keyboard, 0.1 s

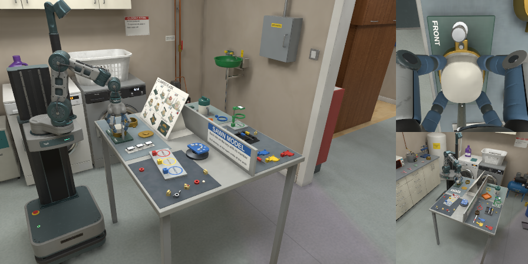R -455 723 1534, 0 100 0, 97 0 -23, 70, tips 0 -45 157, 44 0 157, 0 44 157, -45 0 157. Base. Camera 1667, 1 44 90, 100 -3 0

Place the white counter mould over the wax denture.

> x7 thumb 0 -9 2 index 16 2 5 middle 1 17 5 ring -17 2 4
